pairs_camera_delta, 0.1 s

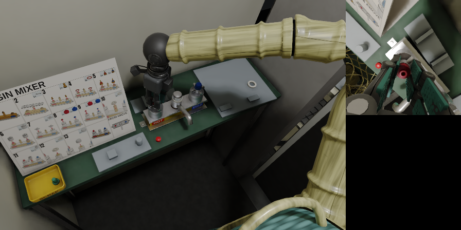R -59 -54 862, -9 54 84, 50 -71 50, 22. Base. Camera 832, 8 -54 -84

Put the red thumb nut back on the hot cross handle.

position x=+0 y=+2 z=+3 rotation rx=-2.8 ry=+14.6 rz=+22.5 grip=-10 | base forward=+0 left=+0 turn_left=+0.0
